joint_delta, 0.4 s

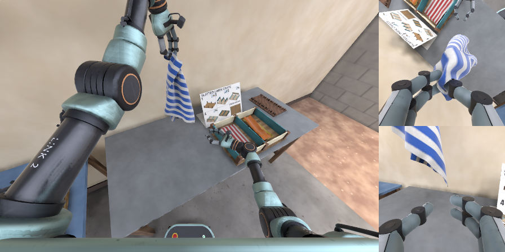R joints 12 9 72 93 -55 -2, 617 -126 240, 61 78 -14, 79 -61 0, 26, tips 0 -22 146, 12 21 147, -12 21 147. L joints 96 -13 35 7 -114 -10, 693 73 663, 26 -14 -95, -86 42 -30, 0, tips 0 7 145, 12 -7 145, -12 -4 147. Torso joints 872. Base. Head 0 48. Camera 131 0 852, 67 0 -74, 0 -100 0

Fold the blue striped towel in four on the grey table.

R502494494514506485500t500500500i500500500m500500500 L511500487503503500500t500471481i500521489m500523487
